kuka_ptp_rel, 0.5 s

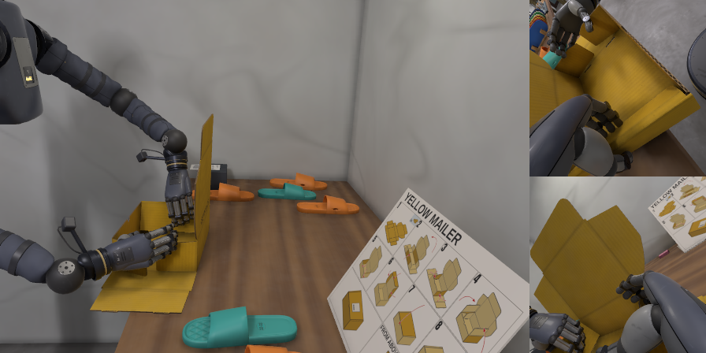R joints -21 3 13 87 128 -51 -51, 408 -186 97, 43 90 -6, 88 -40 27, 82, tips 15 -2 124, 21 95 125, 4 94 125, -12 95 122, -28 96 107. L joints 53 27 -84 86 69 -52 -48, 476 36 46, 21 16 -97, 17 97 19, 38, tips 15 -22 124, 21 -75 125, 4 -75 125, -12 -71 122, -27 -73 109. Torso joints 820. Base. Camera 437 -1201 529, 22 94 -28, 98 -22 4

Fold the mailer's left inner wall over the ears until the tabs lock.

R: PTP_REL {A1 -0.13, A2 -0.05, A3 0.03, A4 0.08, A5 0.01, A6 -0.06, A7 -0.06}
R: GRIP(81.2)
R: SET_thumb({thumb_x 0.8, thumb_y 1.2, thumb_z 0.7})
R: SET_little({little_x 0.5, little_y 1.1, little_z -0.5})
L: PTP_REL {A1 0.75, A2 -0.59, A3 -1.01, A4 0.58, A5 -3.24, A6 -2.07, A7 3.14}
L: GRIP(15.4)
L: SET_thumb({thumb_x 0.0, thumb_y -4.1, thumb_z -0.4})
L: SET_index({index_x -0.1, index_y 2.5, index_z 0.0})
L: SET_middle({middle_x 0.0, middle_y 2.2, middle_z 0.1})
L: SET_ring({ring_x 0.0, ring_y 2.4, ring_z 0.0})
L: SET_little({little_x 0.0, little_y 2.8, little_z 0.0})
